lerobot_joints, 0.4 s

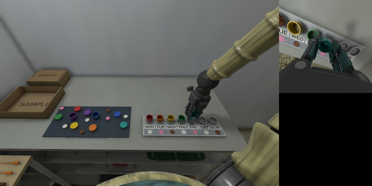R joints 168 32 -30 138 -55 -24 33, 406 -481 84, 0 1 -100, -32 -95 -1, 36. Torso joints 634. Base. Head -24 42. Camera 126 -34 639, 67 -31 -67, -41 -91 0
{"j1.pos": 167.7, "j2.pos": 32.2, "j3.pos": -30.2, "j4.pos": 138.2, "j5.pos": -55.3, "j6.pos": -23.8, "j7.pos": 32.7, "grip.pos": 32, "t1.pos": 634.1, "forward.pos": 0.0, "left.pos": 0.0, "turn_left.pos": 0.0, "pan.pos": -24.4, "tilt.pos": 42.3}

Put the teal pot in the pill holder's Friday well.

{"j1.pos": 164.6, "j2.pos": 31.9, "j3.pos": -31.7, "j4.pos": 137.5, "j5.pos": -56.4, "j6.pos": -20.5, "j7.pos": 32.4, "grip.pos": 25, "t1.pos": 634.6, "forward.pos": 0.0, "left.pos": 0.0, "turn_left.pos": 0.0, "pan.pos": -24.2, "tilt.pos": 42.3}
